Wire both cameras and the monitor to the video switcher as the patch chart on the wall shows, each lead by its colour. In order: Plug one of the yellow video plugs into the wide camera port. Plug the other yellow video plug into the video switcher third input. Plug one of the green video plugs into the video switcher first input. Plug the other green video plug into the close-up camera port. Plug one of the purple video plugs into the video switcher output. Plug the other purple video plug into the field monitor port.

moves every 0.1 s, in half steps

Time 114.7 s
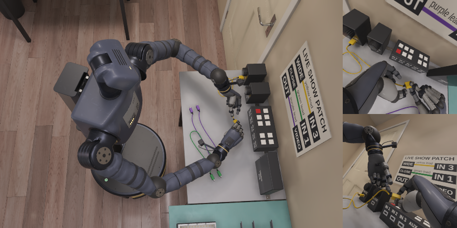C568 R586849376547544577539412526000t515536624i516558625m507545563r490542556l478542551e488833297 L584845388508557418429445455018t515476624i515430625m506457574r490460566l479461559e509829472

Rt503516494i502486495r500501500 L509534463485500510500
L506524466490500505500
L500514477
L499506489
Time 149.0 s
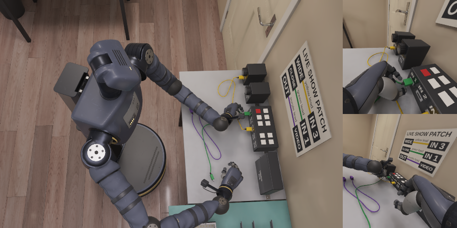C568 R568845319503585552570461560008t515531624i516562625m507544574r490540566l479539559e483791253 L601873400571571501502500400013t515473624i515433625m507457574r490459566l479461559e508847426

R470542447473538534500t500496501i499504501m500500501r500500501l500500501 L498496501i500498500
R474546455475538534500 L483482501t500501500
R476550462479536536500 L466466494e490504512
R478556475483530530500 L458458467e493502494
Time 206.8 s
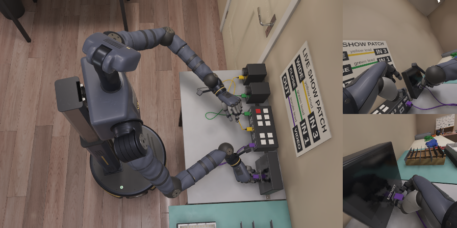C568 R610873316575566501506496400005t516534624i515562625m507545563r490543556l478542551e505841298 L580835377533560427450577540014t515473624i516433626m507456574r490460566l479461560e498812477

hold
hold
hold
hold
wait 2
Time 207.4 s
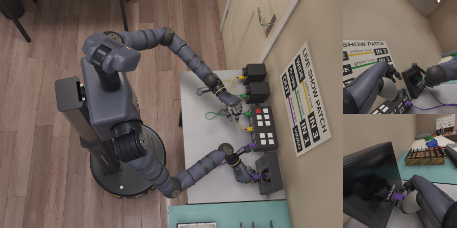C568 R610873316575566502506495400005t517534624i515562625m507545563r490543556l478542551e505841297 L580835377533560427450577540014t515473624i516433626m507456574r490460566l479461560e498812477

Rt502517494i503481493
R499498496t500501500i500499500
Rt500499500i500501500
R499500498t501498500i500503500
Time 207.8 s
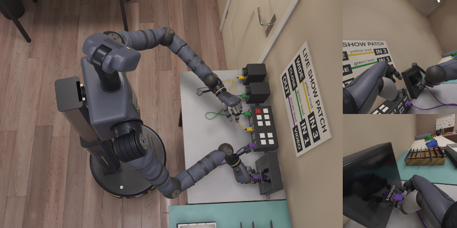C568 R609873315575566501506495400009t516531624i515563626m507545563r490543556l478542551e505841297 L580835377533560427450577540014t515473624i516433626m507456574r490460566l479461560e498812477

Rt501498500i500504500
Rt501495500i500505500m500500502r500499502l500499501
Rt500495500i500503500m500497504r500497503l500498505
Rt499496500m500498507r500498506l500499504
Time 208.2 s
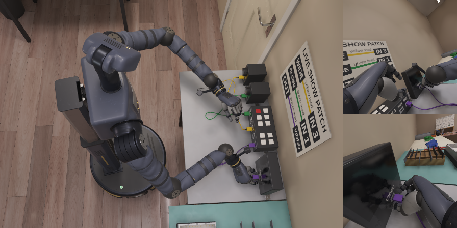C568 R609873315575566501506495400015t516526624i515568626m507543565r490541558l478540553e504841297 L580835377533560427450577540014t515473624i516433626m507456574r490460566l479461560e498812477

Rt499499500m500499508r500499504l501498504
Rt499500500m500500503l501499504
Rm500500502r500500502l501499504
Rm500500502r500500502l500501503
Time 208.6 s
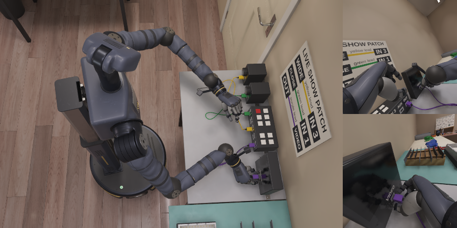C568 R609873315575566501506495400015t515525624i515568626m507543571r490541563l479539558e504841297 L580835377533560427450577540014t515473624i516433626m507456574r490460566l479461560e498812477

Rm500501503r500500502l500500502
Rm500500502r500500502
R494500500501502502500m500501502r500500502
R484500499505504506500r500500502
R477500500508506507500
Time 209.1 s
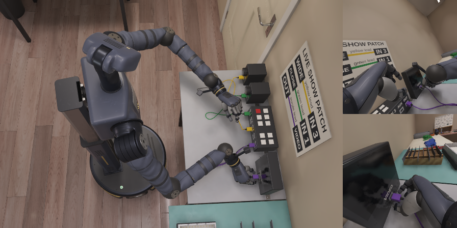C568 R607873315573568502504498400016t515525624i515568626m507544574r490541565l479539559e504841297 L580835377533560427450577540014t515473624i516433626m507456574r490460566l479461560e498812477

R475498499508508507500
R480498498507506506500
R490500499
R498500499501500502500
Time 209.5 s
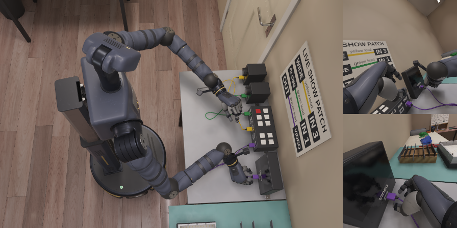C568 R603873315571570502501502400016t515525624i515568626m507544574r490541566l479539559e502842297 L580835377533560427450577540014t515473624i516433626m507456574r490460566l479461560e498812477

hold
hold
hold
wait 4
R499500502498498499500t499508500i500491500e504496495
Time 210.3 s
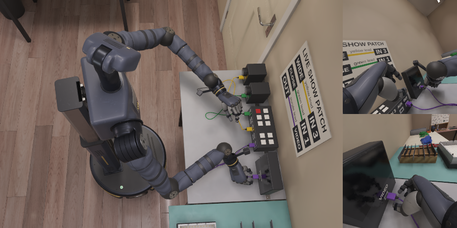C568 R604873315571571502501502400016t515526624i515568626m507544574r490541566l479539559e502842297 L580835377533560427450577540014t515473624i516433626m507456574r490460566l479461560e498812477

R499500504497496497500t500503499i500497499
R499498502497498497500t500508498i501491498m500500498r500500499l500501499
Rt500504500i501495500m499500500r500500501l501500500
Rt500501501i500498501
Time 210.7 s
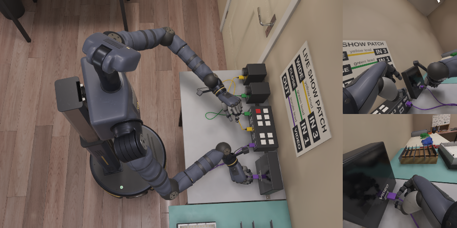C568 R604873316572570502502500400004t515533624i516559625m506544573r490541566l479539559e502842296 L580835377533560427450577540014t515473624i516433626m507456574r490460566l479461560e498812477

Rt500500501i500498501m500500501r500500501l500500501
Rt500503500
Rt500504499i500494499r500500499
Rt501511497i502488496m500500497r500500497l500500498
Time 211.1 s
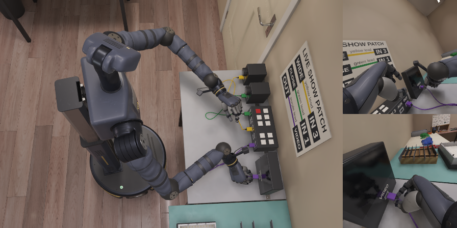C568 R604873316572570502502500400000t515535624i516556625m506544574r490541566l478539560e502842296 L580835377533560427450577540014t515473624i516433626m507456574r490460566l479461560e498812477

Rt502516494i503483493l501500497
Rt501512496i502488495m500500497r500500497
Rt500506499i501493498m500500497r500500497l501501497
Rt500506499m500500497
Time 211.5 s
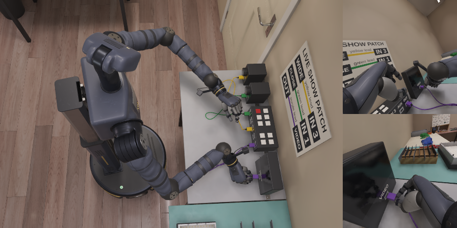C568 R603873316572570502502500400000t515538623i516555625m506544570r490541562l479540556e502842296 L580835377533560427450577540014t515473624i516433626m507456574r490460566l479461560e498812477

Rm500500497r500500497l500500498
Rm500500497r500500497l500500498
R501502502t500504499i501494498m500500497l500500498
Rt500502500i501496499r499501498l500501498
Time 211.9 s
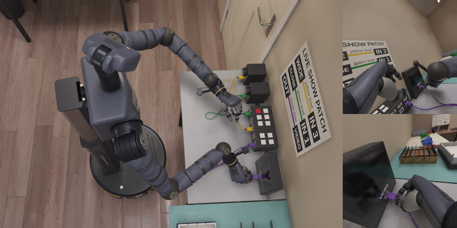C568 R603873316572570502502500400000t515538624i516555625m507544566r491540559l479540554e502842296 L580835377533560427450577540014t515473624i516433626m507456574r490460566l479461560e498812477

Rm500500499r499501500l500501500
Rm500500501
Rm500500502r500500502l500500501
R509496498499494504500t500502499i500497499m500500503r500500502l501499502
R520492497499488512500t500501499r500500502
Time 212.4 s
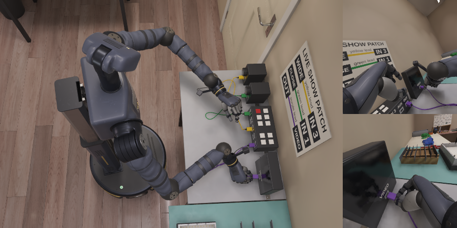C568 R604873316570572503505500400000t515537624i516555626m507544568r490541560l479540555e502842296 L580835377533560427450577540014t515473624i516433626m507456574r490460566l479461560e498812477

R525490499499488512500t500501500m500500503r500500502l501499502
R522494502498492506500r500500502
R521500508t501500500i501497499l500500502
R519502512m500500501r500500502 L505504504
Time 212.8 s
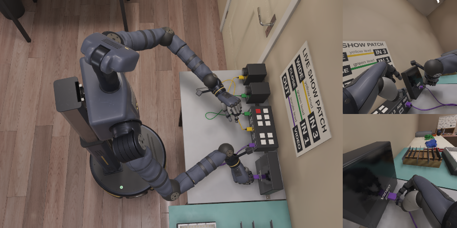C568 R605871315566575505509499400000t514538624i516556626m507544571r490541563l479540557e504840295 L579834376533560427450577540014t515473624i516433626m507456574r490460566l479461560e498812477

R519502514m500500501
hold
Ri501495499m500500501
hold
hold
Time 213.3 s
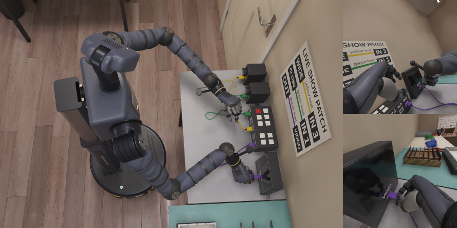C568 R605872316566575505508499400000t515538624i516558626m507544572r490541564l479540558e505840296 L579835377533560427450577540014t515473624i516433626m507456574r490460566l479461560e498812477

R504500499
R498502493 L504502499
R498502493t500498501i500499499m500500502r500500502l500500502
L500500500
